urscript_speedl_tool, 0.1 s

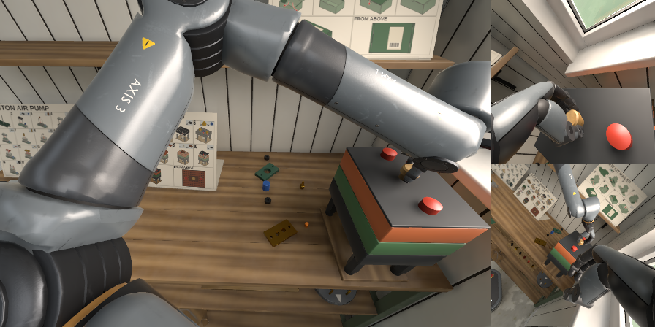R 397 179 -35, 0 100 1, -17 -1 99, 24, tips 16 26 124, 25 67 124, 6 67 125, -13 40 66. L 364 305 313, -1 100 2, -71 0 -70, 27, tips 17 -25 123, 25 -67 124, 6 -69 124, -13 -40 61. Base. Head 30 42. Camera 618, 0 67 74, 100 0 0

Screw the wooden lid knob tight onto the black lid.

speedl(in_tool([0.000, 0.000, 0.000, 0.00, 0.00, 0.00]), a=5) # right
rq_move(191) # right
set_thumb([0.000, 0.000, 0.000]) # right
set_index([0.000, 0.000, 0.000]) # right
set_middle([0.000, 0.000, 0.000]) # right
set_ring([0.000, 0.000, 0.000]) # right
speedl(in_tool([-0.003, 0.005, 0.000, 0.01, 0.00, 1.78]), a=5) # left
rq_move(223) # left
set_thumb([0.000, 0.000, 0.000]) # left
set_index([0.000, 0.000, 0.000]) # left
set_middle([0.000, 0.000, 0.000]) # left
set_ring([0.000, -0.005, -0.010]) # left
set_base([0.000, 0.000, 0.00])
set_head([0.00, 0.00])
